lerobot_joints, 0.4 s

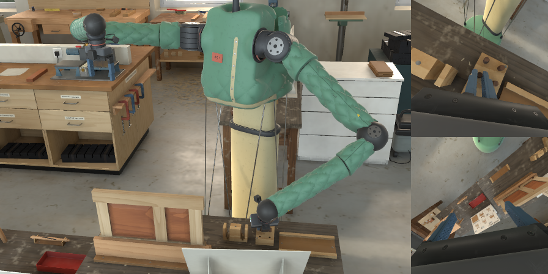R joints 96 61 -78 120 -79 103 -120, 640 -296 676, 0 0 -100, 0 100 0, 110. L joints 20 61 -59 101 88 -75 67, 461 363 51, -44 -37 -82, -64 77 0, 11. Torso joints 924. Base. Camera 1813 1067 1231, -73 -53 -44, -57 82 -4
{"right_j1.pos": 96.5, "right_j2.pos": 61.3, "right_j3.pos": -78.1, "right_j4.pos": 120.0, "right_j5.pos": -78.6, "right_j6.pos": 103.5, "right_j7.pos": -119.6, "right_grip.pos": 100, "left_j1.pos": 20.3, "left_j2.pos": 61.0, "left_j3.pos": -59.1, "left_j4.pos": 101.4, "left_j5.pos": 88.1, "left_j6.pos": -75.0, "left_j7.pos": 67.2, "left_grip.pos": 10, "t1.pos": 923.9, "forward.pos": 0.0, "left.pos": 0.0, "turn_left.pos": 0.0}

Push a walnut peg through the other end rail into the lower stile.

{"right_j1.pos": 96.4, "right_j2.pos": 61.3, "right_j3.pos": -78.1, "right_j4.pos": 120.0, "right_j5.pos": -78.6, "right_j6.pos": 103.4, "right_j7.pos": -119.6, "right_grip.pos": 100, "left_j1.pos": 22.9, "left_j2.pos": 63.8, "left_j3.pos": -58.8, "left_j4.pos": 109.9, "left_j5.pos": 84.8, "left_j6.pos": -75.3, "left_j7.pos": 73.9, "left_grip.pos": 0, "t1.pos": 924.6, "forward.pos": 0.0, "left.pos": 0.0, "turn_left.pos": 0.0}
